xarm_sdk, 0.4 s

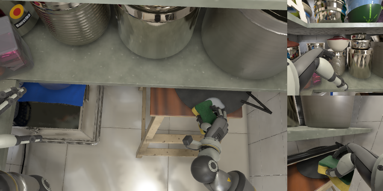R 615 -140 891, 65 24 -72, 56 -79 24, 38, tips 15 12 105, 18 61 105, 3 63 106, -11 59 103, -23 59 92. L 515 275 1245, 52 -60 -61, -85 -32 -42, 81, tips 13 10 103, 18 -89 104, 3 -89 105, -11 -90 102, -24 -88 86. Camera 402 39 1825, 27 2 -96, 5 -100 -1
right.set_servo_cartesian([614.7, -140.0, 891.0, 161.2, -40.8, 48.0])
right.set_gripper_position(397)
right.move_thumb(14.9, 11.7, 105.1)
right.move_index(17.7, 60.6, 105.4)
right.move_middle(3.0, 63.4, 106.0)
right.move_ring(-11.1, 59.4, 103.1)
right.move_little(-23.3, 59.3, 91.9)
left.set_servo_cartesian([514.7, 274.8, 1244.6, -145.6, -42.7, -94.6])
left.set_gripper_position(850)
left.move_thumb(12.6, 10.3, 103.3)
left.move_index(17.7, -89.0, 104.3)
left.move_middle(3.4, -89.5, 105.3)
left.move_ring(-10.6, -90.1, 102.1)
left.move_little(-23.6, -87.9, 85.7)

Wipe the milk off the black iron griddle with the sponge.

right.set_servo_cartesian([656.4, -127.2, 856.7, 161.3, -40.7, 44.6])
right.set_gripper_position(236)
right.move_thumb(13.1, 19.0, 104.9)
right.move_middle(3.4, 60.8, 105.2)
right.move_ring(-10.3, 56.7, 101.9)
right.move_little(-22.7, 58.1, 91.8)
left.set_servo_cartesian([515.4, 275.3, 1244.2, -145.6, -42.7, -94.6])
